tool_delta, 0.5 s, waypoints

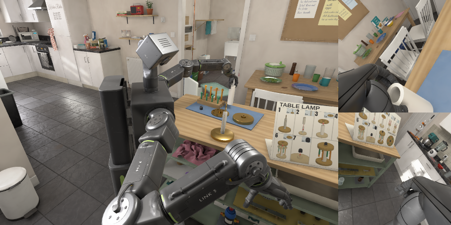R 252 453 344, 0 100 0, 99 0 16, 81, tips 13 -10 103, 18 89 104, 3 90 105, -11 90 102, -24 88 86. L 470 469 1336, 0 100 1, -85 0 -53, 36, tips 13 -14 104, 20 -62 105, 5 -63 105, -8 -34 53, -17 -33 48. Base. Camera 1476, 0 45 89, 100 1 0

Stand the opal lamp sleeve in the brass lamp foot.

R500499500500500500500 L565587412499501539485t501482496i499510498m500510497r500500497l500499496 B500500500
